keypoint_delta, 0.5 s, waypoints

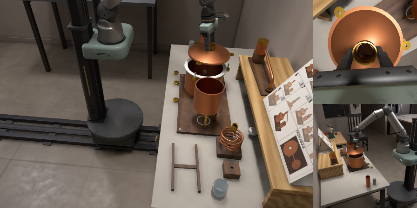R 272 631 1144, 19 97 -12, -56 0 -83, 54. Base. Camera 1596, 1 67 75, 100 -1 0

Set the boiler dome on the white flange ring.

R489528476495499488502499508
